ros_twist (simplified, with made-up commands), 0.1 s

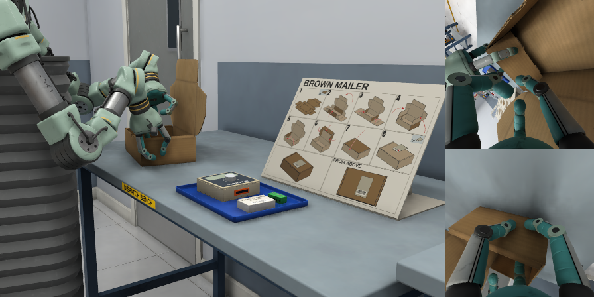R 436 -6 842, 33 26 -91, -88 44 -19, 37, tips 0 -16 147, 16 9 147, -39 22 147. L 464 86 917, 3 -64 -77, 8 77 -64, 9, tips 0 0 147, 17 -9 108, -17 -10 109. Base. Camera 188 -1342 1125, 32 93 -20, 95 -32 0

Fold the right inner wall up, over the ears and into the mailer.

right_twist: {linear: {x: -0.003, y: -0.003, z: 0.002}, angular: {x: -0.10, y: -0.06, z: -0.01}}
right_gripper: {position: 0.018}
right_thumb: {thumb_x: 0.000, thumb_y: 0.013, thumb_z: 0.004}
right_index: {index_x: -0.013, index_y: -0.007, index_z: 0.000}
right_middle: {middle_x: 0.000, middle_y: 0.000, middle_z: 0.000}
left_twist: {linear: {x: 0.000, y: -0.006, z: -0.003}, angular: {x: 0.00, y: 0.00, z: 0.00}}
left_gripper: {position: 0.010}
left_thumb: {thumb_x: 0.000, thumb_y: 0.000, thumb_z: 0.000}
left_index: {index_x: 0.000, index_y: 0.000, index_z: 0.000}
left_middle: {middle_x: 0.000, middle_y: 0.000, middle_z: 0.000}
cmd_vel: {linear: {x: 0.000, y: 0.000}, angular: {z: 0.00}}
